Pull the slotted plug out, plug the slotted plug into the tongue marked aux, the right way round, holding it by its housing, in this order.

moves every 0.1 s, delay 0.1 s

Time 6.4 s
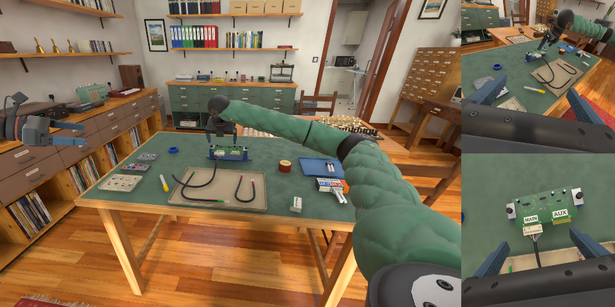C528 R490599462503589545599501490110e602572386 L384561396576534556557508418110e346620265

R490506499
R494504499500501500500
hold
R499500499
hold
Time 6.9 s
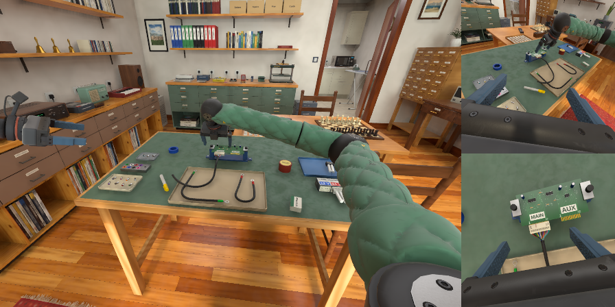C528 R486602462505589544599500487110e598574388 L384561396576534556557508418110e346620265

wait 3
R499500498
R499500497
hold
R500499498
hold
hold
R501503500500500500462
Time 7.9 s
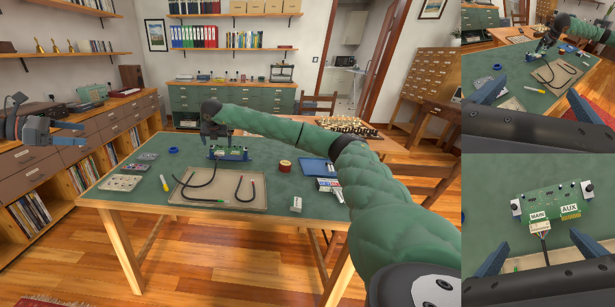C528 R485602462505589544599500487110e597574388 L384561396576534555557508418110e346620265

R501507501500500499460
R502514503
R502518505500500500462
R503525509
R503530511
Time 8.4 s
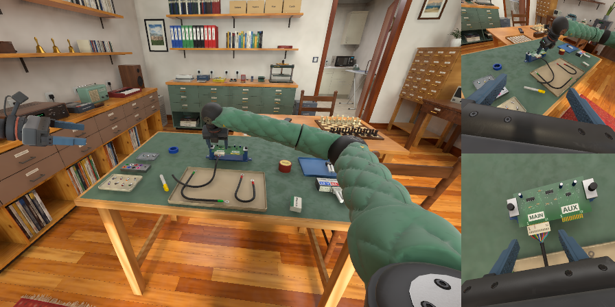C528 R486608464506590544599500487066e598575388 L384561396576534556557508418110e346620265

R503534513e491511502
R502531513501500500500e491509502
R502524510
R501516506501500500497
R500507503
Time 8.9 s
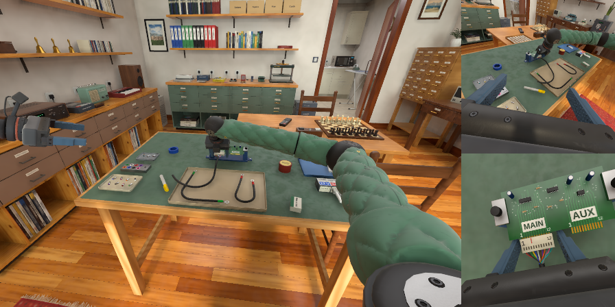C528 R488623470506589544599500487066e597580387 L384562396576534556557508418110e346620265

R500503500500500500500
hold
R500499499500500500460
R500499499500500500460
R501499499500500500490
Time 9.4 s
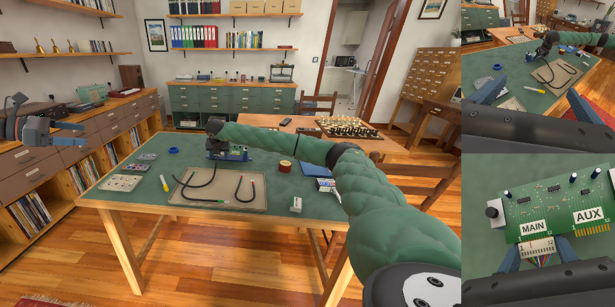C528 R487625471506589545599500487052e597581387 L384562396576534556557508418110e346620265

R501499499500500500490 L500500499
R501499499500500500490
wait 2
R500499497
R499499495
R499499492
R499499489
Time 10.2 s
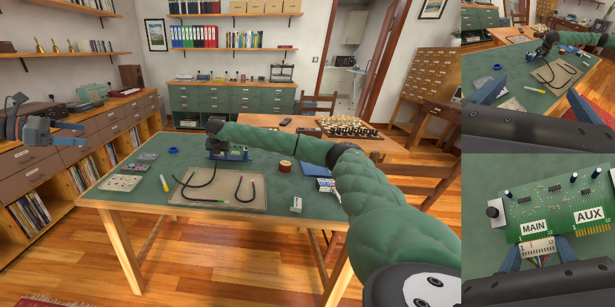C528 R487625471506589544599500487052e597581387 L384562396576535555557508418110e346620265

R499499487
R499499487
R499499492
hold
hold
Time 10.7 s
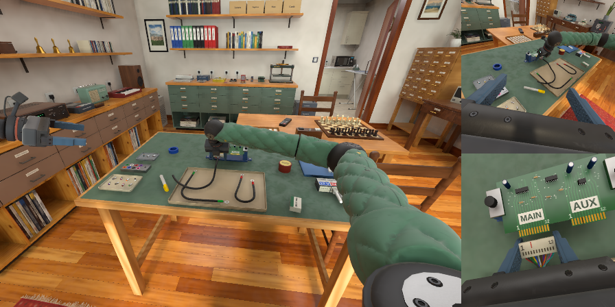C528 R487625467506589544599500487052e598581387 L384561396576534556557508418110e346620265

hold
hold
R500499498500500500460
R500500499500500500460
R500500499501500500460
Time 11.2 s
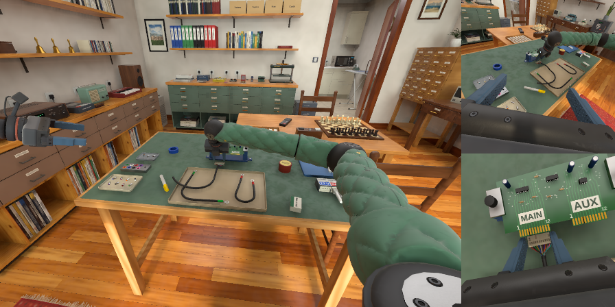C528 R487625467506590544599500487040e598581387 L384562396576534556557508418110e346620265

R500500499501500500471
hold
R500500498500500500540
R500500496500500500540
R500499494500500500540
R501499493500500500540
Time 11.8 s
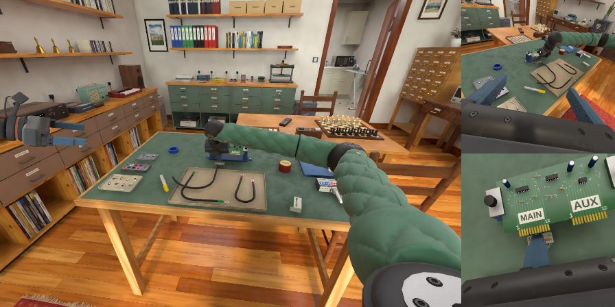C528 R487625467506589545599500487000e598581387 L384562396576534556557508418110e346620265

R501500494500500500540
R500500496500500500533
R500500497
hold
hold
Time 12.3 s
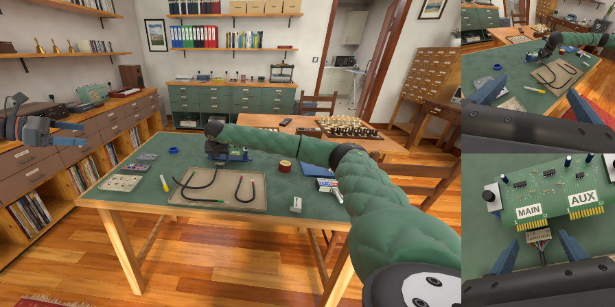C528 R487625465506589545599500488073e599581386 L384562396576534556557508418110e346620265

hold
R500505502495500500497
R500510504490500501493
R499515504486501502500
R499517502485501502500
R500515501490500501500
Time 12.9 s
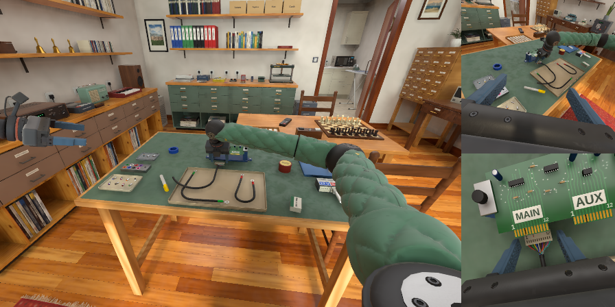C528 R487629466504594533599500487066e596582387 L384562396576534556557508418110e346620265

R501510500
R500505499
R500502499500500500500
hold
R500502499500500500460
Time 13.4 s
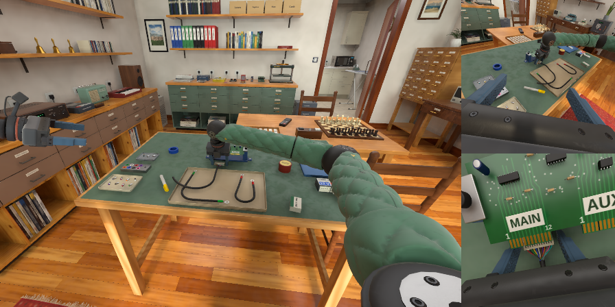C528 R487633467503597525599500487065e594584388 L384562396576534556557508418110e346620265

R500502499500500500460
R500502499500500500460
R499502499500500500460
R499502499500500500490
R499502499500500500490
R499502499501500500490
hold
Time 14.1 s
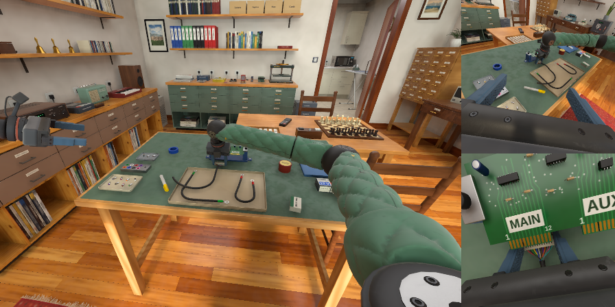C528 R487633467503597524599500487051e594584388 L384562396576534556557508418110e346620265

hold
R500502499500500500500
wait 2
R499495494503500500500
R500487489505500499500
R510479487508500499500
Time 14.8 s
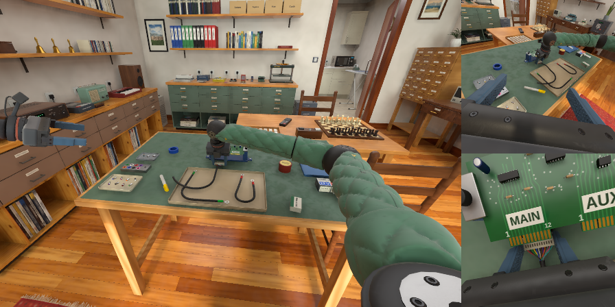C528 R487632466503596527599500487051e595584387 L384562396576534555557508418110e346620265

R522476488509500499500
R533480491510500499500
R537484495510500499500
R534488498508500499500e525492489
R525491500504500499500e516491493
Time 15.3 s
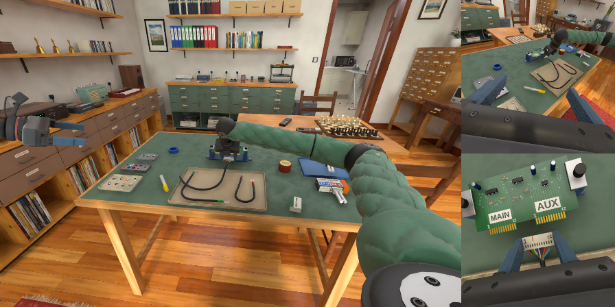C528 R501622462505591542599500487051e609580382 L384561396576534556557508418110e346620265

R514494502e505496498
R506498503
R502500502
L500500498
R500499499501499500500
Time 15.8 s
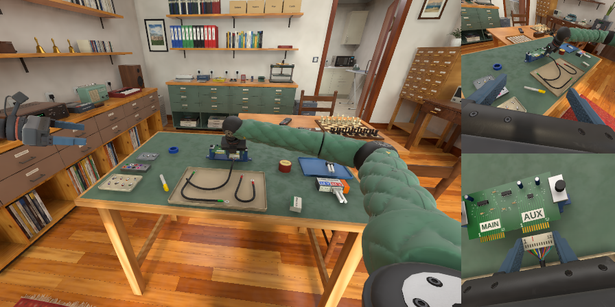C528 R506620463506590544599500487051e615577379 L384561396576534555557508418110e346620265

hold
R500500499
hold
L500500499
L500500499
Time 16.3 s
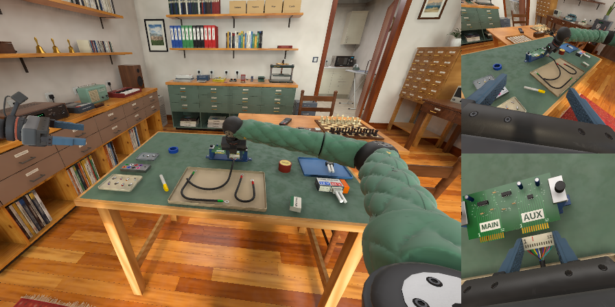C528 R506620463506589545599500488051e615577379 L383561396576534556557508418110e346620265

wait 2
R500499501
R500498504
R500498505
R500499504
R501499503
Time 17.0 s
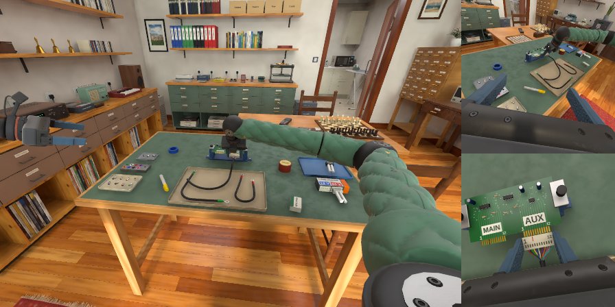C528 R506620465505590544599500488051e614577380 L383561396576534556557508418110e346620265

R501499505
R501499507
R502499509
R502499510
R502500511
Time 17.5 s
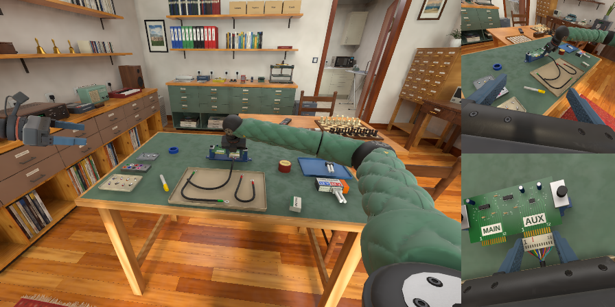C528 R507619467506590543599500487052e614577381 L383561397576534556557508418110e346620266

hold
hold
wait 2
R500500501
R499500499501500500510
hold
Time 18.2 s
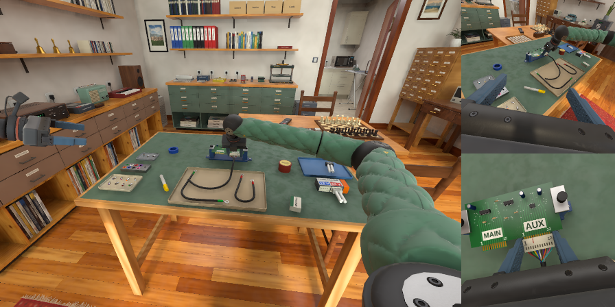C528 R507619468506590544599500488051e613577380 L383561396576534556557508418110e346620266

hold
hold
hold
R500504497
R500508495
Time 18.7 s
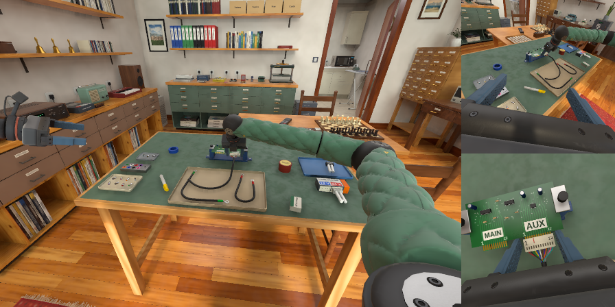C528 R507620467506590544599500487061e614577380 L383561396576534556557508418110e346620265

R500512497
R500511501
R500507502
hold
hold
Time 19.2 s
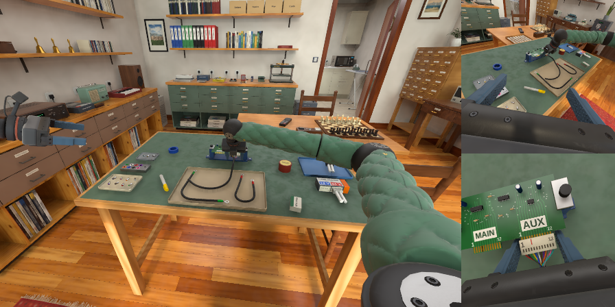C528 R507624467506590544599500488061e614578380 L383561396576534555557508418110e346620265

R500499499500500500460
R500499499500500500460
R500500499500500500460
R500500499501500500490
R500500499501500500490
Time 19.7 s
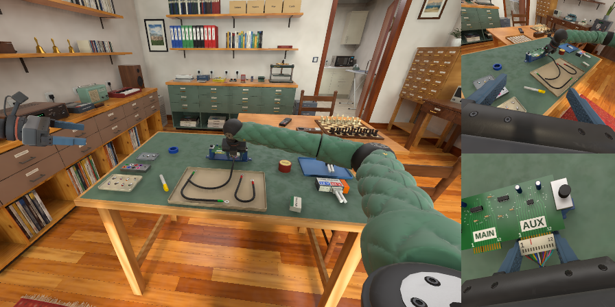C528 R507624467506590544599500487052e614578380 L383561396576534556557508418110e346620265

R500500498500500500490
hold
R499500498
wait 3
R500500501
R500499503
R500499505
R501499507
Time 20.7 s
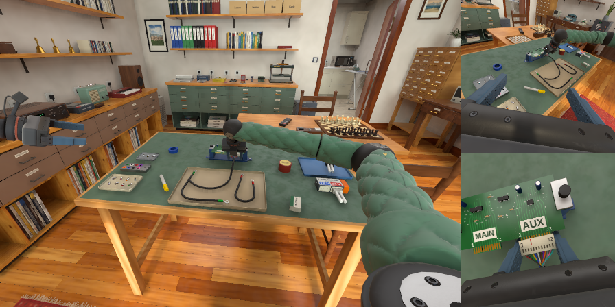C528 R507624468506590544599500487052e613578380 L383561396576534556557508418110e346620266

hold
L500501499
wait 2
R500499503
R500499501
R499500499
R499500497
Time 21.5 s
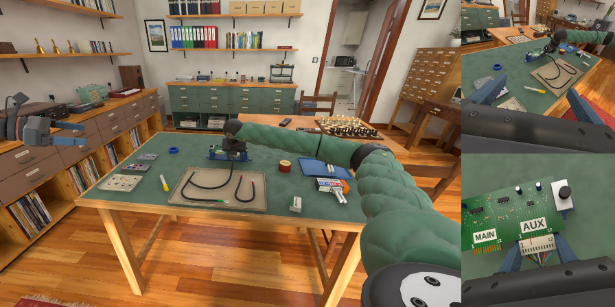C528 R507624468506590544599500487052e613578380 L383561397576534555557508418110e346620266

hold
hold
R500499498
hold
hold
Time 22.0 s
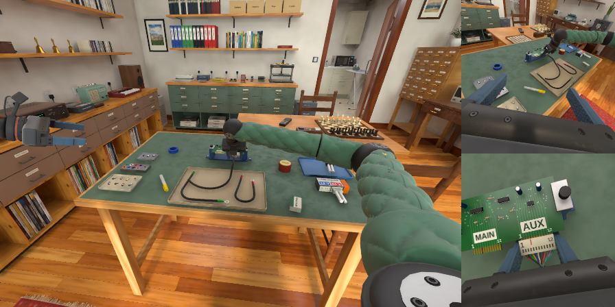C528 R507624468506589544599500487052e613578380 L383561396576534556557508418110e346620265

hold
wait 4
R500499498500500500516
hold
hold
hold
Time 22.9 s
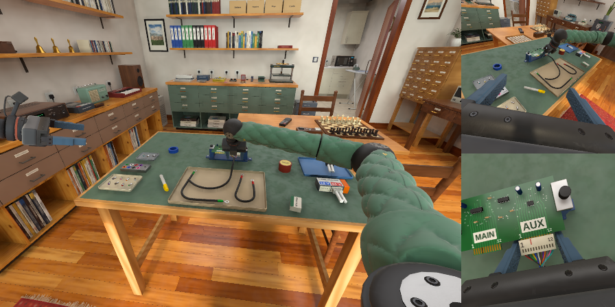C528 R507624468506590544599500487068e613578380 L384561396576534555557508418110e346620265

R500500499
R499495496
R498486490500500500540
R497472484501500500540
R497462479501500500521
R496454476
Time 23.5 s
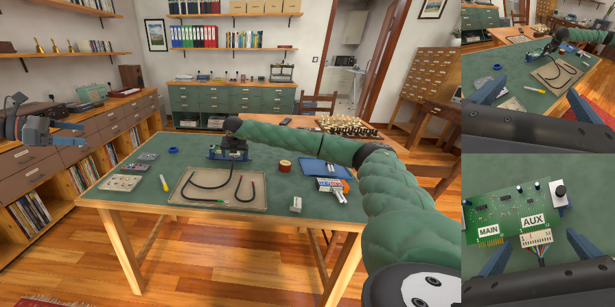C528 R507619465506589544599499487107e614577379 L383561396576534555557508418110e346620265

R497455475
R497460478
R498471484499500500500
R499481490
R499492494
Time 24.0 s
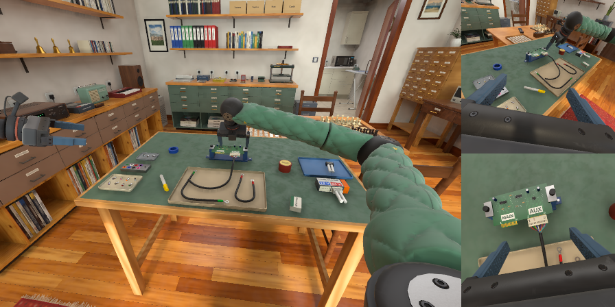C528 R505598454506589545599500487110e616572379 L383561396576534555557508418110e346620265

hold
hold
hold
hold
hold
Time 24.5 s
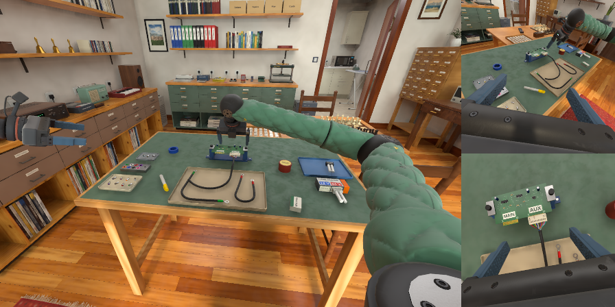C528 R505596453506590544599500487110e616571379 L384561396576534555557508418110e346620265

hold
R500500499
hold
hold
